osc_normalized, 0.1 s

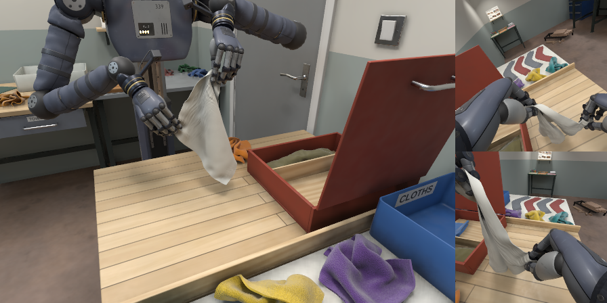R 441 -24 1003, 12 57 -81, 99 -10 8, 0, tips 13 39 124, 21 47 125, 4 48 126, -12 47 121, -28 49 109. L 473 81 1136, 8 -27 -96, -100 3 -9, 0, tips 14 -44 125, 21 -52 126, 4 -51 125, -12 -47 122, -27 -49 110. Base. Camera 1165 -195 1304, -81 37 -46, 41 91 1

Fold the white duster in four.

[-0.002, -0.066, 0.034, -0.074, -0.002, 0.019, 1.00, 0.000, 0.000, 0.000, 0.000, 0.000, 0.000, 0.000, 0.000, 0.000, 0.000, 0.000, 0.000, 0.000, 0.000, 0.000, -0.019, -0.005, -0.018, 0.017, 0.004, -0.007, 1.00, 0.000, 0.000, 0.000, 0.000, 0.000, 0.000, 0.000, 0.000, 0.000, 0.000, 0.000, 0.000, 0.000, 0.000, 0.000, 0.000, 0.000, 0.000]
